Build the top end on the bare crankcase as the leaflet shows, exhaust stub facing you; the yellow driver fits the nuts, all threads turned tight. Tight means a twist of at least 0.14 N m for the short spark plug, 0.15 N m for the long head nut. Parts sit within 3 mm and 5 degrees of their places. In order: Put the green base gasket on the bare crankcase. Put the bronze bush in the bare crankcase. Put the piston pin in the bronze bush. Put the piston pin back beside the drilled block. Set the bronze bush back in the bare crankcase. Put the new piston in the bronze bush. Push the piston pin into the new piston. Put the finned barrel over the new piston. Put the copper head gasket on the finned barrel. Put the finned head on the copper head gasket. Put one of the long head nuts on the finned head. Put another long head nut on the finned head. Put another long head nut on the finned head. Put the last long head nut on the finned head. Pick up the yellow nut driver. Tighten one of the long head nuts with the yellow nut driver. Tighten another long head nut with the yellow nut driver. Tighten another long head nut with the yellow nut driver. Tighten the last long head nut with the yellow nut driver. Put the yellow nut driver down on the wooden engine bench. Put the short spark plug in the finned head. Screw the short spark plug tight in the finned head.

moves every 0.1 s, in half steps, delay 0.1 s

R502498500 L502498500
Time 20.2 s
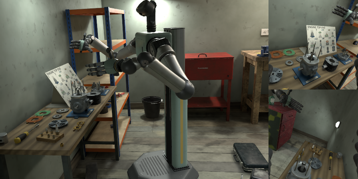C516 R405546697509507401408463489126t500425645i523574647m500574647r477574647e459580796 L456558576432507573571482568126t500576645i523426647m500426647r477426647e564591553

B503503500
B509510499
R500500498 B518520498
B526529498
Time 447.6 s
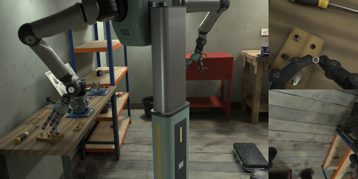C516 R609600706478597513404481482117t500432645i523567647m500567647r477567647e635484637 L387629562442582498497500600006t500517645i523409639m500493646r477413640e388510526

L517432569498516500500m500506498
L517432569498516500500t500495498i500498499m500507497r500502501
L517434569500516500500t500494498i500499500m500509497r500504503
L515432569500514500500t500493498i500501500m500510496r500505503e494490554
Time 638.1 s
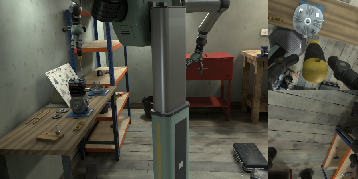C516 R609600706478597513404481482117t500432645i523567647m500567647r477567647e635484637 L413541650500600500474500597044t500532645i523398629m500470646r477398629e405447578

L501498496500386500500e503498503
L501498496500388500500e502500502
L499500496500386498500e502500502
L499500496500386498500e500504502
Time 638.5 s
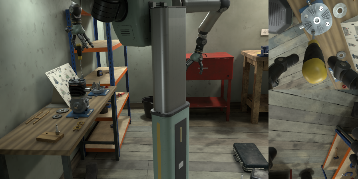C516 R610600706478597513404481482117t500432645i523567647m500567647r477567647e635484637 L413541650500600500410500543044t500532645i523398629m500470646r477398629e405447578

L499498496500384500500e502500502
L500498498500386500500e502502502
L500498498502386500500e503496503
L501500496500386498500e500502502
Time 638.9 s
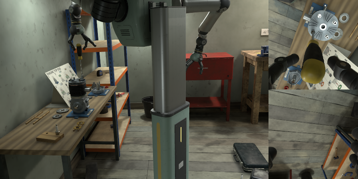C516 R609600706478597513404481482117t500432645i523567647m500567647r477567647e635484637 L413541650499600500409500459044t500532645i523398629m500470646r477398629e405448578

L501498496500386498500e502498502
L501498496500386498500
L501498496502386500500e502500500
L499500496500384500500e504496501
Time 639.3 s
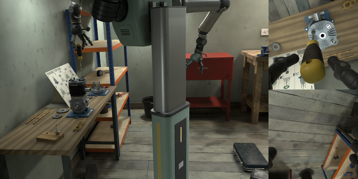C516 R609600706478597513404481482117t500432645i523567647m500567647r477567647e635484637 L413541650500600500472500404044t500532645i523398629m500470646r477398629e405448578

L501496496500388498500e503496503
L501498496500388498500
L499500496500386500500e493516503
L501500496500394500500e502502502
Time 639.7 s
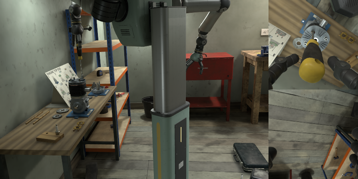C516 R610600706478597513404481482117t500432645i523567647m500567647r477567647e635484637 L413541650500600500554500416044t500532645i523398629m500470646r477398629e404449578

L501498496502432500500
hold
hold
hold
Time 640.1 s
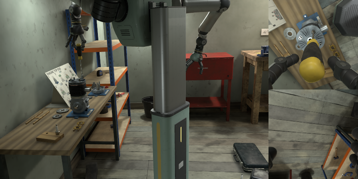C516 R610600706478597513404481482117t500432645i523567647m500567647r477567647e635484636 L413541650499600501577501436044t500532645i523398629m500470646r477398629e404449577

Lt500498500m500501500
L498496498t500495500m500505500
Lt500495500
L501498496500502500500t500495500m500505500
L501498496500506500500t500495500m500505500
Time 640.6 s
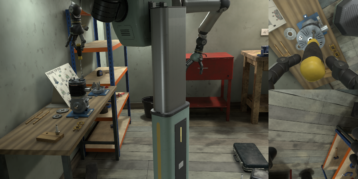C516 R609600706478597513404481482117t500432645i523567647m500567647r477567647e635484637 L413541650499600500576501435035t500528645i523398629m500474646r477398629e404449577

L501498496500510500500t500495500m500505500
L501498496500520500500t500495500m500505500
L501500496500536500500t500496499m500506498e509488504
L501500496500566500500t500489496i500505504m500518493r500503502
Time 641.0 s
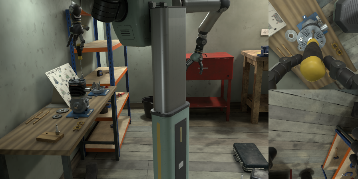C516 R609600706478597513404481482117t500432645i523567647m500567647r477567647e635484637 L413541650500600500565500424030t500524645i523398629m500477647r477398629e405448578

L501498496500594500500t500481492i500506505m500529487r500506505
L500498498500604500500t500480491i500506505m500530486r500506505e518476504
L500498498500608502500t500479492i500506505m500531486r500506505
L501498496500608502500t500480492i500506505r500506505
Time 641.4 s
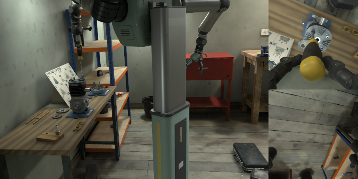C516 R609600706478597513404481482117t500432645i523567647m500567647r477567647e635484637 L413541650500600500495500400027t500523644i523404635m500478646r477404635e409443578

L501498496500608500500i500507505r500507505e522474503
L501496496500608500500i500507504r500506504
L501498496500608500500
L501498496500608502500i500505503r500504502
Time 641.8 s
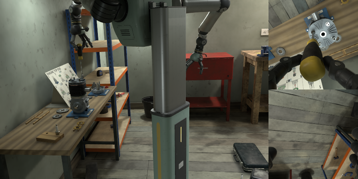C516 R609600706478597513404481482117t500432645i523567647m500567647r477567647e635484636 L413541650500600500424500435026t500523644i523413640m500478646r477411640e413438578

L499496496500608502500i500507504r500504502e510492502
L498498498500608500500i500507504r500505503e500502502
L498498498500608500500i500504502r500505503e498504502
L501498496502608502500
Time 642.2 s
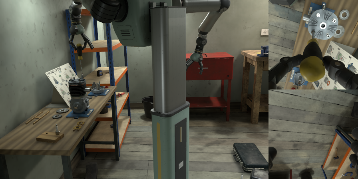C516 R610600706478597513404481482117t500432645i523567647m500567647r477567647e635484636 L413541650500600500401500510026t500523644i523419644m500478646r477416643e413437578

L501498496502608502500i500502501r500502501e502500502
L501498496500608502500e501502504
L501498496500606502500e501502504
L500498498500606502500e502502502
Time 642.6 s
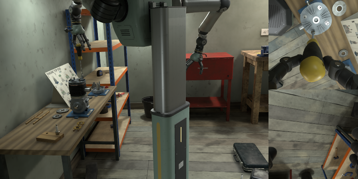C516 R610600706478597513404481482117t500432645i523567647m500567647r477567647e635484637 L413541649500600500439500579026t500523644i523421645m500478646r477418644e414437578

L498498498500608500500
L501498496500608500500e502500502
L501498496500608502500e500500502
L501498496502608502500e500500502
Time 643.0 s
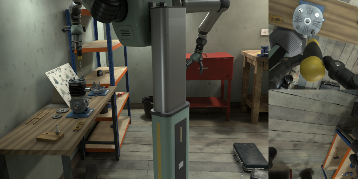C516 R610600706478597513404481482117t500432645i523567647m500567647r477567647e635484636 L413541650500600500516500599026t500523644i523421645m500478646r477418644e414436579

L501498496502608500500e498502500
L501498496500608500500e500502502
L499498496500608502500e502502502
L499498496500606502500e500502502
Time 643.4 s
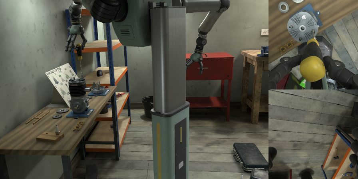C516 R609600706478597513404481482117t500432645i523567647m500567647r477567647e635484637 L413541650500600500583500556026t500523644i523421645m500478646r477418644e414436579

L501498496500606500500
L500498498500608500500e513488505
L501498496500604500500
L501498496500586500500
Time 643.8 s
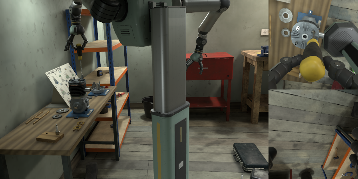C516 R610600706478597513404481482117t500432645i523567647m500567647r477567647e635484637 L413541650500600500598500480026t500523644i523421645m500478646r477418644e416434579

L501498496502568500500
L500498498502558500500e541472511
L500498498500550500500e567458521
L501498496500528502500
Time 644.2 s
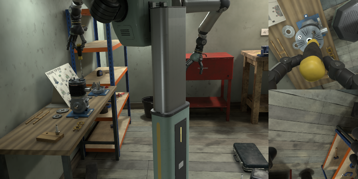C516 R609600706478597513404481482117t500432645i523567647m500567647r477567647e635484637 L413541650500600500579500438026t500523644i523421645m500478646r477418644e425428581

hold
L499498496
hold
hold
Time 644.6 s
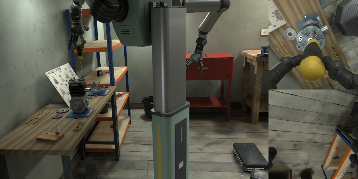C516 R609600706478597513404481482117t500432645i523567647m500567647r477567647e635484637 L413541650499600500577501436026t500523644i523421645m500478646r477418644e426427582

L501498496500500498500t500482493m500528488r500501500
Lt500492498m500513496
L502498498500498500500t500501500m500500501r500499500
Lm500499500r500499500
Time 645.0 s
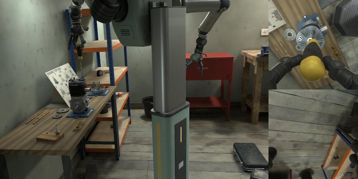C516 R610600706478597513404481482117t500432645i523567647m500567647r477567647e635484637 L413541650500600500577500436028t500524645i523421645m500477646r477419644e426427582

L499500496500496500500
L499500496500490500500t500500499m500500499
L499498496500478498500t500502500m500499500
L501498496500466498500t500506500i500496498m500495500r500496498
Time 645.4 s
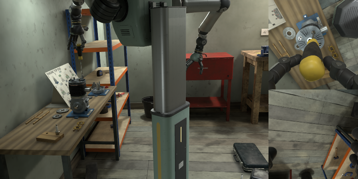C516 R609600706478597513404481482117t500432645i523567647m500567647r477567647e635484637 L413541650500600500582500443031t500525644i523421645m500476646r477418644e425428581

L501498496500444500500t500507500i500487492m500494500r500489493
L500498498500424500500i500483489r500486490
L501498496500404500500t500504500i500484489r500487491e449542491
L499498496500390498500t500502501i500489492r500489492e431560489
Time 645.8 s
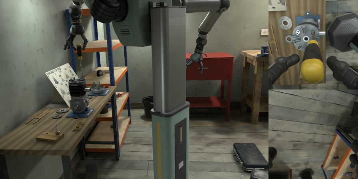C516 R610600706478597513404480482117t500432645i523567647m500567647r477567647e635484637 L413541650500600500600500495043t500531644i523406635m500470646r477405636e418432579

L497500493498384498500i500493494r500493494
L497500495498382500500i500496496
L501498496500382500500i500497498r500497497
L505498497500382500500
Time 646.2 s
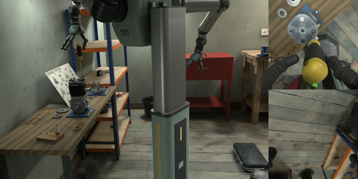C516 R609600706478597513404481482117t500432645i523567647m500567647r477567647e635484637 L413541650500600500567500574045t500532645i523398629m500470646r477402633e410441578

L503498497498382500500r500496496
L499498496500384500500r500496496e489520504
L499500496500384500500
L501500496500382498500r500496496
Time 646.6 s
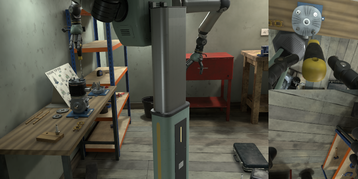C516 R609600706478597513404481482117t500432645i523567647m500567647r477567647e635484637 L413541650500600500485500599045t500532645i523398629m500470646r477401632e406446578

L501498496500382498500e493514503
L499498496500382500500e503502505
L501498496498384500500e503500505
L503498497500382500500r500496496e501502504
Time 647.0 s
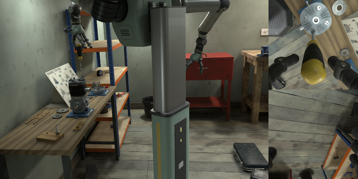C516 R609600706478597513404481482117t500432645i523567647m500567647r477567647e635484637 L413541649500600500414500551045t500532645i523398629m500470646r477401633e405449578

L500498498500382500500e502500502
L499500496500384498500e502500502
L499498496500382498500r500496496e502500502
L501498496500380500500e503498503
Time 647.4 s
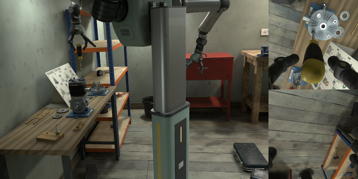C516 R609600706478597513404481482117t500432645i523567647m500567647r477567647e635484637 L413541650500600500406500465045t500532645i523398629m500470646r477402633e405449578

L501498496500382500500e501504504
L501498496500382498500r500496496e502500502
L501500496500380498500e500502502
L501498496500382500500e503498505
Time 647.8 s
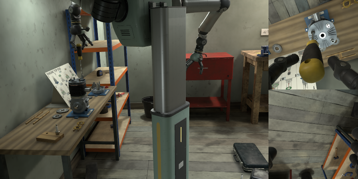C516 R610600706478597513404481482117t500432645i523567647m500567647r477567647e635484636 L413541650500600500468500405045t500532645i523398629m500470646r477402633e405449578

L501498496500382500500e501502504
L500498498500382498500r500496496e502500502
L501500496500382498500
L499498496500390500500e493516503
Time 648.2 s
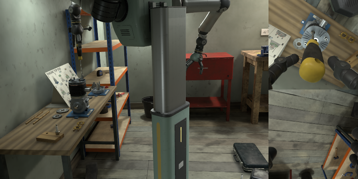C516 R610600706478597513404481482117t500432645i523567647m500567647r477567647e635484637 L413541650501600500553500415045t500532645i523398629m500470646r477402633e404450578

L499500496500430500500
L499498496500474500500r500496496
hold
L501498496
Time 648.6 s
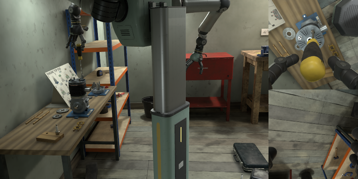C516 R609600706478597513404481482117t500432645i523567647m500567647r477567647e635484637 L413541649500600500577500436045t500532645i523398630m500470646r477402634e403451578

Lt500498500m500501501r500495496
Lt500495500m500504501
Lt500495500
L501498496500502500500t500494500m500505500
Lt500494500m500506500
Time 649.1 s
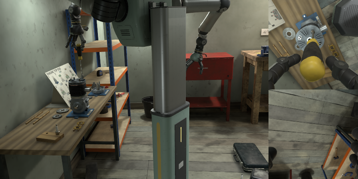C516 R609600706478597513404481482117t500432645i523567647m500567647r477567647e635484636 L413541650500600500576500436036t500528645i523398630m500474647r477399630e404451578

L501498496500506500500t500494500m500506500
L501500496500510500500t500494500m500506500
L500500498502520500500t500496499m500506498
L500500498502536500500t500490496i500502502m500517493r500502501
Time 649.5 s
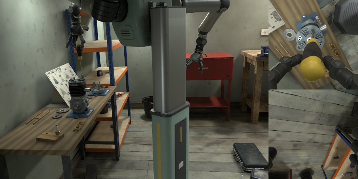C516 R610600706478597513404481482117t500432645i523567647m500567647r477567647e635484636 L413541650500600500571500429030t500524646i523398630m500477648r477398630e404451578

L499500496500566500500t500484493i500506505m500527488r500505504
L501498496500594500500t500480492i500508507m500531486r500507506e516476503
L500498498502606500500t500480492i500507506m500531486r500506504
L500496498502606500500i500506505r500504503
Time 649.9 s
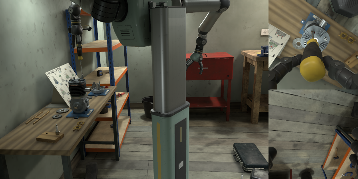C516 R609600706478597513404481482117t500432645i523567647m500567647r477567647e635484637 L413541650501600500515500401026t500523644i523405635m500479646r477407637e406447578

L501496496500606500500i500506504r500503502e520474504
L501498496500608502500r500505503
L501498496502608502500i500503502r500503502
L501498496502606500500i500505503r500504502e522474503
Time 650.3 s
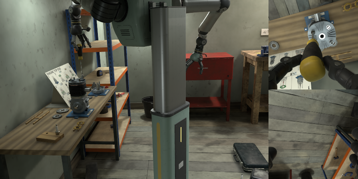C516 R610600706478597513404481482117t500432645i523567647m500567647r477567647e635484637 L413541650500600500438500421026t500523644i523411639m500479646r477412640e410442578

L499498496500606500500r500504502
L501498496500608500500
L501498496500608500500i500503501r500504502e509490504
L498498498502606500500r500504502e502500502
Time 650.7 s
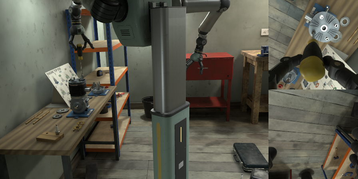C516 R610600706478597513404481482117t500432645i523567647m500567647r477567647e635484636 L413541649501600499401500490026t500523644i523415642m500479646r477416642e413437579

L500498498502608500500i500503501r500504502e502500502
L501498496502606500500i500504502r500503501e502500502
L501498496500608502500i500505502r500503501e503498503
L501498496500608502500e503500503
